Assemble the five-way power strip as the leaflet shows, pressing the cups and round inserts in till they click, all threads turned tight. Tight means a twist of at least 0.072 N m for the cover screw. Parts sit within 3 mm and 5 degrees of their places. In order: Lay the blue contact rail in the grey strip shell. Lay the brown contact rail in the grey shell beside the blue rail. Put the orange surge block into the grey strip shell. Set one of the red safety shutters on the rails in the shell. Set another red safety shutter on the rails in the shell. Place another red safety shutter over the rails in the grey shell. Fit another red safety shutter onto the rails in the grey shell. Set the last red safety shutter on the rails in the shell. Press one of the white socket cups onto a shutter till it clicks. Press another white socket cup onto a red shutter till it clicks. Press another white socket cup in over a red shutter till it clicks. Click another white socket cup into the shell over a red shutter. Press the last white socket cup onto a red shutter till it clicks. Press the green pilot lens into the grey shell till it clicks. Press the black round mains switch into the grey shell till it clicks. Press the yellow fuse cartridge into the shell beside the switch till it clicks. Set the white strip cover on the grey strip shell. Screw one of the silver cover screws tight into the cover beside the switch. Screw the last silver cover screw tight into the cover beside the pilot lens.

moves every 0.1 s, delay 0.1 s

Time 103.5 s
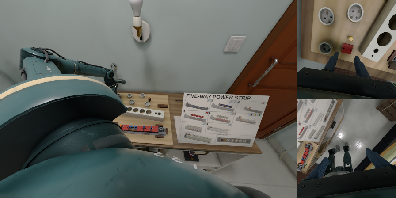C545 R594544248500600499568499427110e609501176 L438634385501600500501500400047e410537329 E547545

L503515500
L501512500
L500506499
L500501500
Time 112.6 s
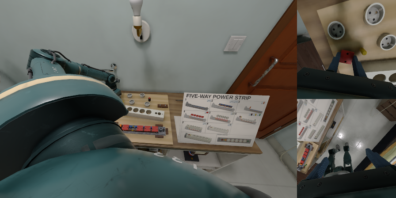C545 R594543248500600499568499427110e609501176 L437639384500600501586500449035e412539331 E547545

L516471477500513500500
L524484466499520500500e487490485
L528493459499523500500
L529498458500523500500
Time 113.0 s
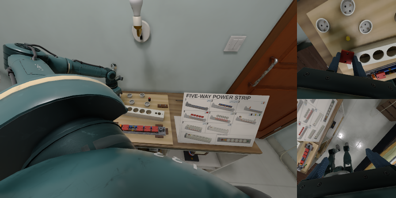C545 R594543249500600499568499427110e609501177 L445628373501600501573500432035e406533324 E547545

L528501458500523500500
L528502459499523500500
L528503459499523500500
L528504459500523500500
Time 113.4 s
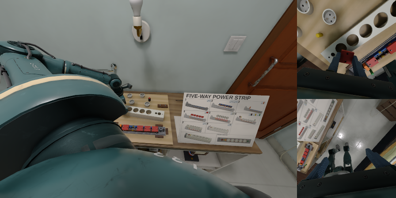C545 R594543248500600499568499427110e609501176 L457628355500600501545501411035e405531322 E547545

L528505459500523500500
L528507460499523500500
L526510462499521500500
L522512466500518500500
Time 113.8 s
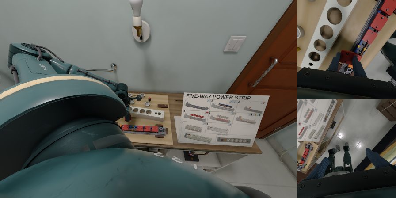C545 R594543248500600499568499427110e609501177 L469631338500600501513501401035e407533326 E547545

L517514474500514499500
L511514484499509500500
L505509493499504500500
L501504498500501500500
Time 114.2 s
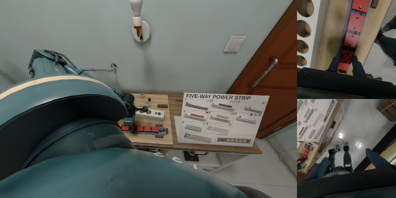C545 R594543248500600499568499427110e609501176 L476637328500600500494500400035e413539331 E547545

L500501500
hold
hold
L500501501
L500502501
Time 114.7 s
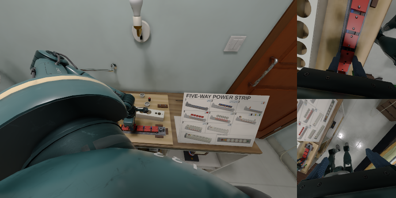C545 R594543248500600499568499427110e609501176 L476637328500600500494500400035e413540332 E547545

L500503500
L500504500
L500506500
L500506500
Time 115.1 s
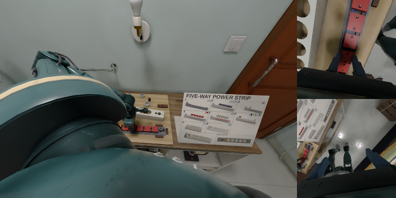C545 R594543248500600499568499427110e609501176 L476639328500600500494500400035e414541332 E547545

L499506499
L499506499
L500504500
hold
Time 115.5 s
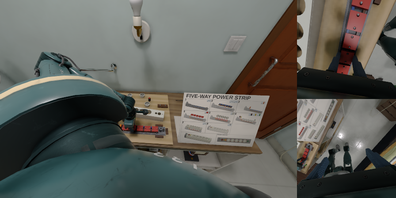C545 R594543248500600499568499427110e609501176 L476641328500600500494500400035e415542333 E547545

hold
L500500500500500500510
hold
hold
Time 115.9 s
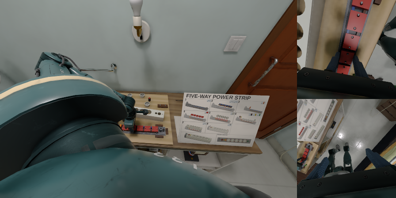C545 R594543248500600499568499427110e609501176 L476641328500600500494500400044e415542333 E547545

hold
L500496501500500500514
L501485502
L502476509
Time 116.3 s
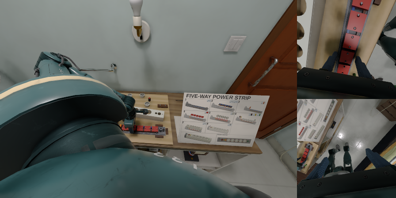C545 R594543248500600499568499427110e609501176 L476640328500600500494500400058e415542333 E547545

L504476528500501500500
L506480545
L508486555500501500500
L509491559
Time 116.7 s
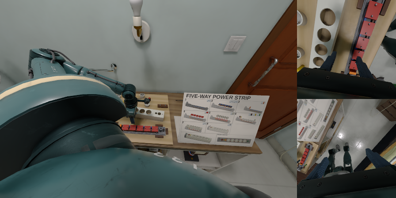C545 R594543248500600499568499427110e609501176 L478630342500600500493500400059e413538331 E547545

L509496560500501500500
L509498560
L509500560500501500500e524513517
L509502560e527511517
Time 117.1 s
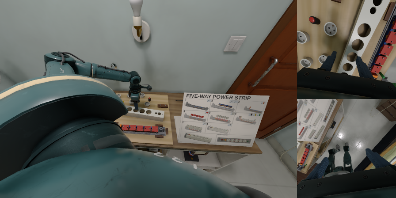C545 R594543248500600499568499427110e609501176 L482628368501600499492499400059e419543336 E547545

L508504560501501500500
L507507559501501501500
L508510556501501501500
L507512548
